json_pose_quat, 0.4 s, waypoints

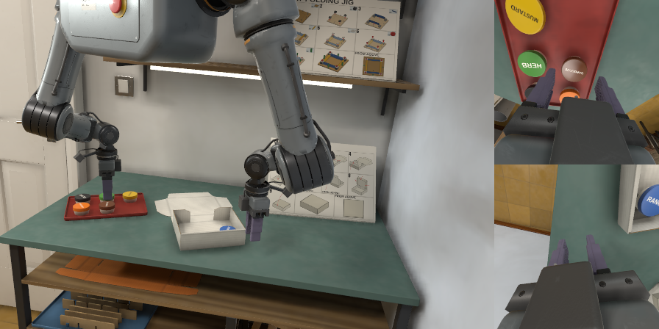R 293 -125 95, 0 0 -100, 58 82 0, 34. L 192 430 80, 0 -1 -100, -57 -82 0, 70. Base. Camera -521 -678 603, 77 56 -30, 61 -79 8
{"right": {"position": [0.293, -0.125, 0.095], "rotation": [0.000, -0.302, -0.953, 0.001], "gripper": 0.034}, "left": {"position": [0.192, 0.430, 0.080], "rotation": [0.003, 0.955, -0.298, 0.003], "gripper": 0.070}, "base": [0.000, 0.000, 0.000]}

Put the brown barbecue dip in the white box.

{"right": {"position": [0.293, -0.126, 0.095]}, "left": {"position": [0.190, 0.435, 0.072], "rotation": [0.002, 0.955, -0.297, 0.002]}}
